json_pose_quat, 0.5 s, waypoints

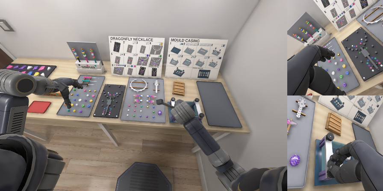R 439 -149 85, 3 1 -100, 92 -39 2, 0, tips 27 51 118, 27 57 125, 7 57 124, -10 43 56, -22 42 51. L 404 369 229, 0 0 -100, -100 0 0, 96, tips 15 12 123, 21 -106 124, 4 -106 125, -13 -107 122, -28 -104 102. Base. Camera 109 8 663, 60 5 -80, 9 -100 0
{"right": {"position": [0.439, -0.149, 0.085], "rotation": [0.001, 0.834, 0.551, 0.015], "gripper": 0.000, "thumb": [0.027, 0.051, 0.118], "index": [0.027, 0.057, 0.125], "middle": [0.007, 0.057, 0.124], "ring": [-0.010, 0.043, 0.056], "little": [-0.022, 0.042, 0.051]}, "left": {"position": [0.404, 0.369, 0.229], "rotation": [0.002, 0.707, -0.707, -0.001], "gripper": 0.096, "thumb": [0.015, 0.012, 0.123], "index": [0.021, -0.106, 0.124], "middle": [0.004, -0.106, 0.125], "ring": [-0.013, -0.107, 0.122], "little": [-0.028, -0.104, 0.102]}, "base": [0.000, 0.000, 0.000]}

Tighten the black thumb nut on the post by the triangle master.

{"right": {"position": [0.435, -0.147, 0.084], "rotation": [0.001, 0.833, 0.553, 0.008], "gripper": 0.035, "thumb": [0.013, 0.018, 0.124], "index": [0.025, 0.069, 0.126], "middle": [0.007, 0.069, 0.125], "ring": [-0.010, 0.040, 0.066], "little": [-0.021, 0.040, 0.058]}, "left": {"position": [0.403, 0.369, 0.230], "rotation": [0.001, 0.707, -0.707, 0.000]}, "base": [0.000, 0.000, 0.001]}
